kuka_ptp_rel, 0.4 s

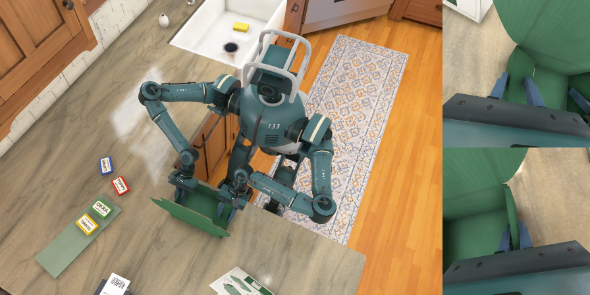R joints 116 43 -125 122 -125 56 -94, 503 -159 29, 63 7 -78, 11 -99 0, 12. L joints 92 29 -87 117 58 -88 98, 475 50 71, 58 -5 -81, 11 -98 14, 36. Torso joints 347. Base. Camera 916 343 1402, -45 -30 -84, -53 85 -2

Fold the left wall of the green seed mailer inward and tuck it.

R: PTP_REL {A1 0.16, A2 0.06, A3 0.06, A4 0.43, A5 -0.16, A6 0.32, A7 0.29}
R: GRIP(11.8)
L: PTP_REL {A1 0.67, A2 -1.11, A3 -1.35, A4 -0.47, A5 0.54, A6 -3.12, A7 -1.46}
L: GRIP(15.0)
